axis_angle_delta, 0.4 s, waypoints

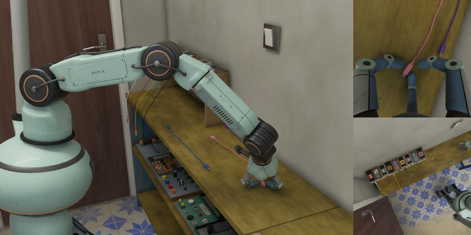R 558 -309 768, 36 39 -85, 93 -26 27, 28, tips 0 -25 131, 17 10 132, -18 11 133. Base. Camera -148 -1227 1460, 38 85 -37, 90 -43 -5

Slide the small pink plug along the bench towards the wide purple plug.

position: 0.0 0.1 0.4; rotation: 0.04 -0.97 0.24 0.1; gripper: 2.8; thumb: 0.0 0.0 0.2; index: 0.0 0.0 0.0; middle: 0.0 0.0 -0.1
base: 0.0 0.0 0.0
